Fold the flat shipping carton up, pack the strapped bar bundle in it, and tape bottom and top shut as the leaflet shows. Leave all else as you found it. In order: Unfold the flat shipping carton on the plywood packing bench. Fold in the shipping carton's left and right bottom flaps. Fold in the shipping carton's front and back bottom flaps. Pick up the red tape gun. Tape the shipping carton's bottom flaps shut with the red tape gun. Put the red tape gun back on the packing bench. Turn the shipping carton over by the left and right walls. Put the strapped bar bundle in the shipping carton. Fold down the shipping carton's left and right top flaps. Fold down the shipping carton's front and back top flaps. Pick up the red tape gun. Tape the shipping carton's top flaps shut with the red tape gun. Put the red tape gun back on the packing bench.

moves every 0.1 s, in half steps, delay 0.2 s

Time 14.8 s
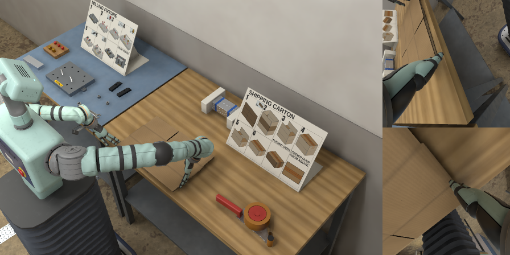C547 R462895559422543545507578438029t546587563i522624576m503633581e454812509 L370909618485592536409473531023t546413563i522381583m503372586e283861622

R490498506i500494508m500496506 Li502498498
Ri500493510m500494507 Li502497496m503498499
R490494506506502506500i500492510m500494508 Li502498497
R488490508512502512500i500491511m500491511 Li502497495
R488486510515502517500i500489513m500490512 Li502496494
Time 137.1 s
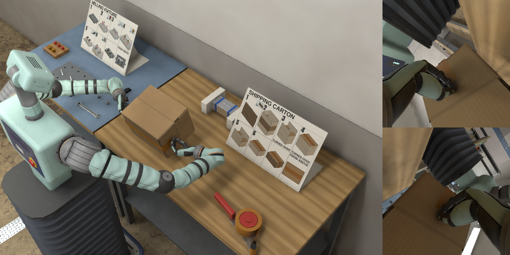C547 R465866571454495589412513455000t513536604i518543604m503540604e455838496 L417866618589497454545486588000t511466603i519461604m503458604e318848645

R504506510523490473500 L508506502529510477500
R502512510523492471500 L508510504529510477500
R502514510523492471500 L508514504529510477500
R502514508523492471500 L508514502529510477500
R500514508523492471500 L508514500529508479500
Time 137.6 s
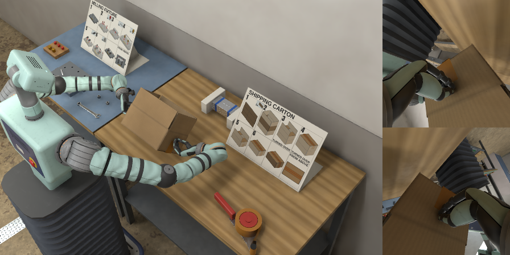C547 R466869572444490583424545454000t513536604i518543604m503540604e457835500 L419869620582491444547454576000t511466603i519461604m503458604e323844646

R500514508521492471500 L506514500531508479500
R500514508521492469500 L506514500531508479500
R500514508521494469500 L506514500531508479500
R498516508521494469500 L506514500531506481500
R498514508519494469500 L506514500531506481500
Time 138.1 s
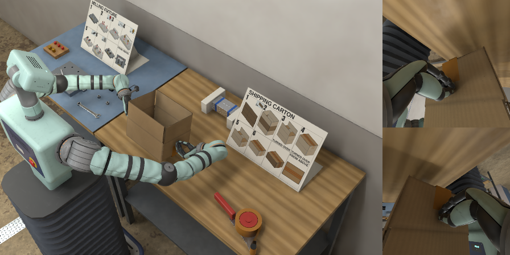C547 R468874573435491576444573461000t513536603i518544604m503540604e457834502 L421874621576492435540427555000t511466603i519460604m503458604e326842647

R498516508519496469500 L506516498533506479500
R496532506521496469500 L504532498533506481500
R496546506521496469500t500507498i500499500m500499500 L502546496531506481500t502488496i499505498m500503499
R496544506519496469500t502518492i499491496m501495498 L504544496531504481500t504477489i498513493m501507496
R494532506519498469500t503528484i498484491m501491495 L504532496533502481500t505472484i497517490m501509495
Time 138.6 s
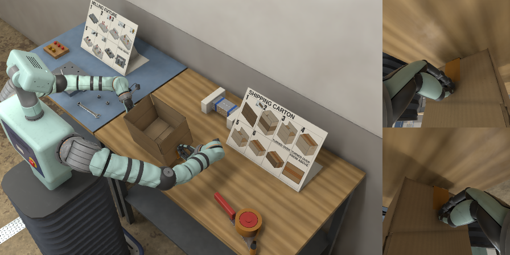C547 R469882574430497571470592474000t513536603i518544605m503540604e456836498 L422882622571499429527408528000t511465603i519460605m503458604e325842647

R492526504519498469500t504528484i498483491e483526475 L502526496533502481500t505474485
R492526502519500469500 L498526494533502481500i499516491
R492522504515500472500 L500522494527502485500
R492514504511500480500i499483491 L500514494518500489500
R492508504506500490500t505525486i499482491 L500508494510500494500t505476486
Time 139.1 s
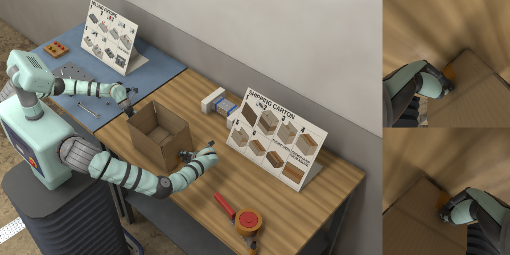C547 R469892574429506570499600490000t512542602i517543604m503539604e452842493 L422892622569508429511401499000t511460601i517463603m507457605e322845646

L500502496504500498500t505475486
Lt504481490i499511494m497507497
Rt505525485 Lt503489495i500505498m497503499
Rt504519489i499487493m501495497 Lt503497498i501500500m498501500
Rt502511494i500492497m500497499 Lt503503501i502496502m500498502
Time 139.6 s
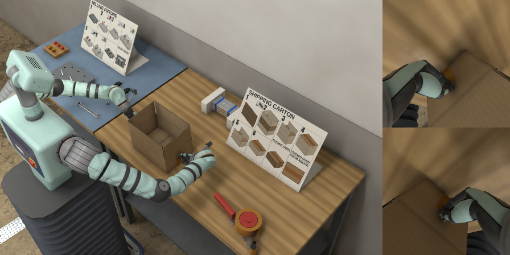C547 R469894574430508571506600494000t512542602i518543604m503539603e451844490 L422894622570510429507401492000t510460602i517463603m504458604e321846646

Rt501503497i501498499m500500501 Lt502503500
R498496500t500497500i501501501m499501502 L498496498t502502500
R504496492i500502501 L492498506i501497501m499498501
R521490477t499498500 L473492523t501501500
R539480457m500501500 L455480543
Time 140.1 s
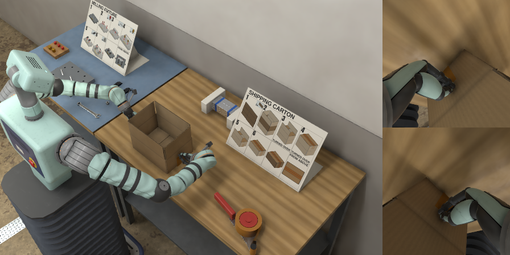C547 R469894574430508571506600494000t512540602i519545606m503540605e451844490 L422894622570510429507401493000t511462602i519460605m503457605e321846646

R543468467504508502500 L467468541494492498500
R536454499510522508500 L497458526484482495500t502501500
R529448519514530514500 L518456515476476493500m501501500e494514492
R527448523513530518500 L524456513474474493500e496518488
R525450519513530518500i500499499 L522460513474476495500e498516488
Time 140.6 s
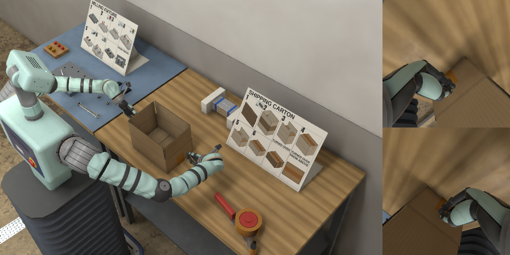C547 R480886570438502578501600499000t512539602i519546606m503540605e452841488 L417887631576503435505400501000t511463601i519461605m502456606e313844649

R523450517515530519500 L520462513474476495500m500501499
R520450515515530521500t499500500 L516464515474474495500m500501499
R516452515513528522500 L514466514474474495500
R516454513513526524500i499499500 L514468514472476495500
R516454511513526524500 L513470516472478495500
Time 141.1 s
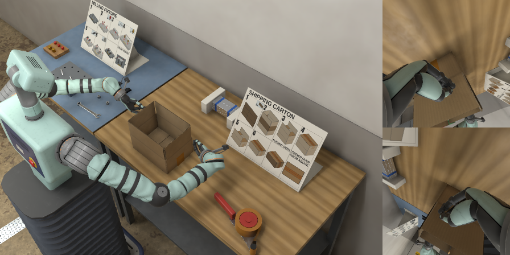C547 R488872575463481591484598514000t512539602i519546605m503540605e450843485 L424876635589487457498403526000t511463601i519460605m503457605e312848646

R514456508513526524500i499498500 L511470518472478497500m501501500
R514458506513526526500 L509472518472478497500
R512458506513524528500 L507474516472478497500
R510458506513522528500e484522501 L507474516470478497500
R508462504513520528500 L507476518470480497500
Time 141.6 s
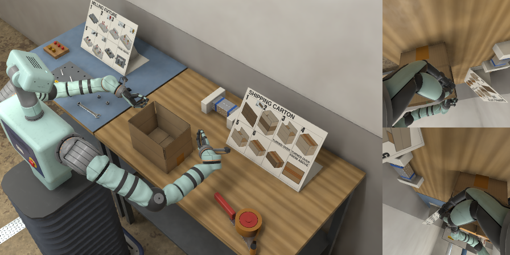C547 R493860578493465593466589531000t512539602i519546606m503540605e447847482 L428869641595476482488414549000t511464601i519460605m504457606e312851643

R508462504513520528500 L505478520472480497500
R508462504513520530500 L505480520470480499500
R506464504513518530500i500498499 L505480520470480499500
R506466504511516530500 L503480520470480497500
R506466506511516532500 L503480520470480497500
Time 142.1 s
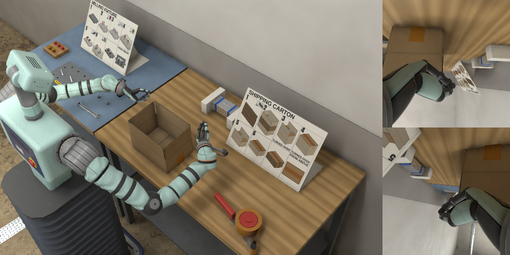C547 R498850579522456587451572549000t512539602i519545606m503540605e443852481 L431863648596474508475431568000t511464602i520460605m504457606e312854641

R504468506513516532500 L503482518470482499500
R502470506513514532500 L501482518468482499500
R502470506513514532500t498494502i500503502m500505502 L501482520468482499500
R502470506511512532500t498474504i501520503m498523504 L501482520468482499500
R502472506511512532500t497458502i502536500m499542502 L501482518468484499500
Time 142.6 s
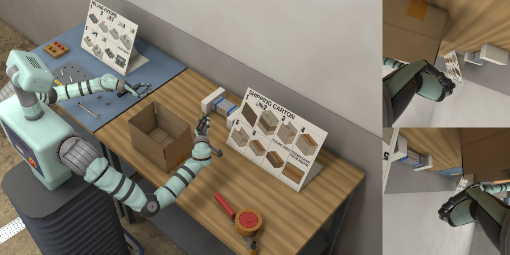C547 R500842581548458577440549563000t512539602i519545606m503540605e440854482 L432859654592479532461453580000t511464602i520460605m504457606e312855640

R500474508513512534500t500455499i500537497m501544499 L501484518470484499500
R498476510513510534500i499528496 L501484518470484499500
R498476510511510534500i498517496m502514497 L501484518468484497500
R498476512511508534500t501494498 L501486516468484499500
R498478512511508534500 L501486516468484501500e503474522
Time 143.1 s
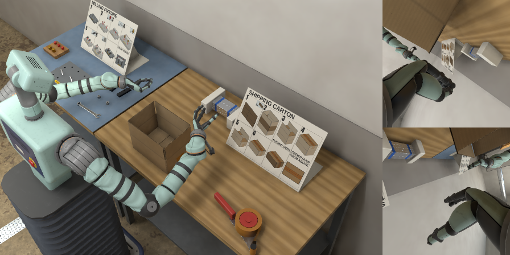C547 R502836583568469567436520574081t511492604i519584606m503587606e440855482 L433855660586491551448479583000t511464602i520460605m504457606e312853641

R496480514509508534500t501500500 L502484514466484499500e508494504
R494480514509506534500 L502484512466484499500
R496484510507504526500t501501501 L500488510474488499500
R496490504504502512500 L498494504
R496496500
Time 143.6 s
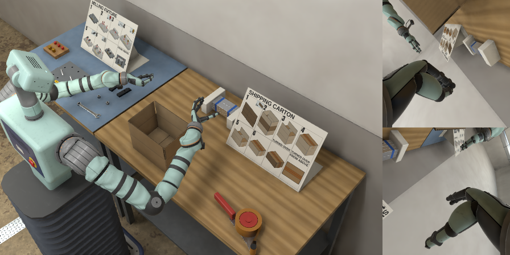C547 R502832586580488559440493580081t512489603i518590604m504589605e445848479 L434853665577509563437503577000t511464602i520460605m504457606e314852642

hold
hold
Li500499500
R496494500502500502500 L498496500496498500500
R494488510503502516500 L500490504484494499500
R491484518507504530500 L502486510474488499500m500501499
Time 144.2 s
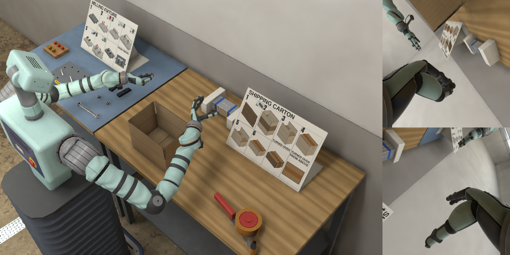C547 R502831587580490559441490580081t512490603i518590604m504589605e446846479 L434853665576510564435506576000t511464602i519460605m504457606e315854640

R491484518509506534500 L504484512468486499500i501498501
R491484520509506536500 L504484512466484499500
R489484522507504536500 L502486510466484501500
R487486522507504536500 L502486508466484501500
R485486524507504536500 L504482508466484499500
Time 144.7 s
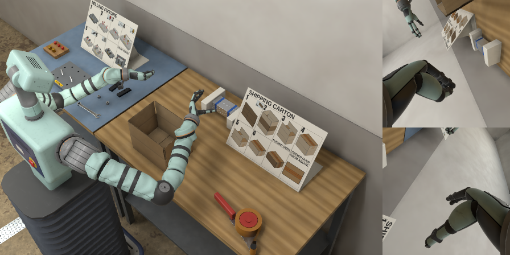C547 R501829592583509555450468581081t512490603i518590604m504589605e455830478 L435850668569528567427525564000t511464602i520460605m504457605e321859633

R483486525505504536500 L504482506468484499500t501499500
R481488525505504536500 L504484504468486499500e530496489
R481488527505504536500 L504482502468486499500e522490501
R481488529505504534500 L504482502468486501500e522488505
R479488527505502532500 L504482502472488501500e492464548
